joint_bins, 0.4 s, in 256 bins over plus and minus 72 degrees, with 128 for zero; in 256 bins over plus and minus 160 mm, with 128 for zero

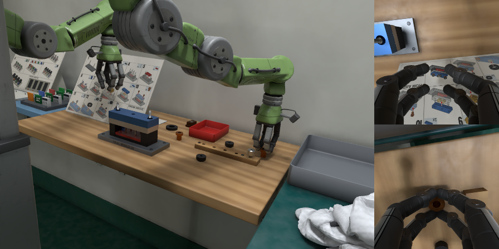R joints 19 20 37 31 146 107 -46, 579 -365 33, 0 0 -100, -99 13 0, 0, tips 19 -6 147, 18 7 147, -18 6 147, -18 -7 147. L joints 2 -26 82 57 60 -148 -40, 465 213 165, 0 0 -100, 13 99 0, 22, tips 18 19 147, 18 -19 147, -18 -18 147, -18 19 147. Torso joints 761. Base. Camera -312 -575 388, 82 47 -32, 51 -86 7

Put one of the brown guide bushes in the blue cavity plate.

128 127 130 128 127 130 127 0 128 132 127 128 124 126 128 124 126 128 132 126 128 128 128 128 128 128 128 46 128 128 128 128 128 128 128 128 128 128 128 128 128 128 128 128
